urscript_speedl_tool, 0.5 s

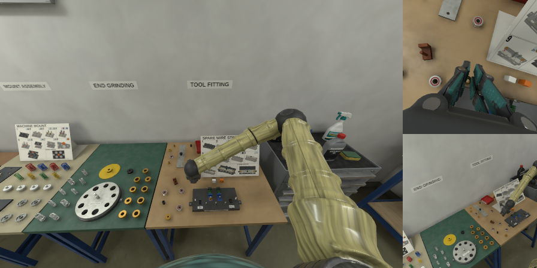R -48 736 541, -2 90 43, 100 1 4, 11. Base. Head -17 36. Camera 1704, 0 58 81, 100 0 0

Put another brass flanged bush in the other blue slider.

speedl(in_tool([-0.113, 0.216, -0.072, 0.00, 0.00, 0.00]), a=5)
rq_move(255)
set_base([0.000, 0.000, 0.000])
set_head([0.00, 0.00])
